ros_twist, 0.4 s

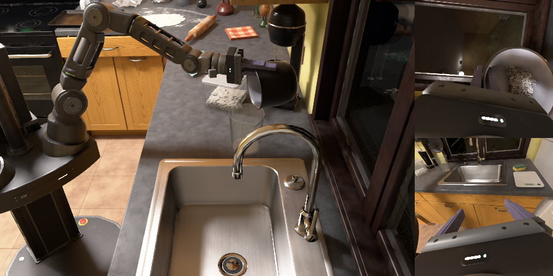R 494 -289 1077, 46 76 -46, 88 -47 10, 110. L 597 654 1220, 86 51 -1, -8 13 -99, 12. Camera 1251 -193 1758, -60 52 -60, 67 74 -4

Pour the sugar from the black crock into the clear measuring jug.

right_twist: {linear: {x: 0.000, y: 0.000, z: 0.000}, angular: {x: 0.00, y: 0.00, z: 0.00}}
right_gripper: {position: 0.110}
left_twist: {linear: {x: -0.011, y: -0.023, z: -0.003}, angular: {x: 0.14, y: -0.08, z: -0.02}}
left_gripper: {position: 0.000}
